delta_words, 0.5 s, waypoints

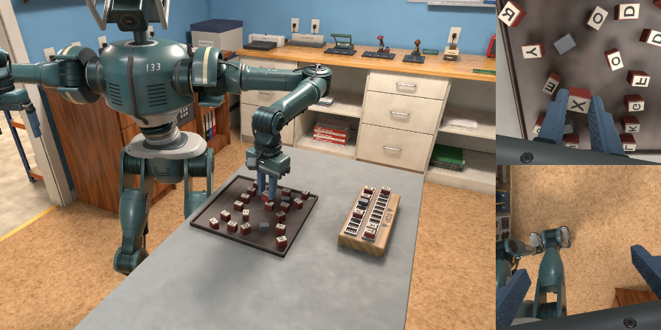R -661 413 916, 0 100 0, -100 0 9, 110. L 46 537 784, 0 100 1, -76 0 65, 23. Base. Camera 1488, 0 50 87, 100 1 0

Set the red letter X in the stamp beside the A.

R right 0 L right 179 up 4 near 56 ccw 8 close 8 B500500500
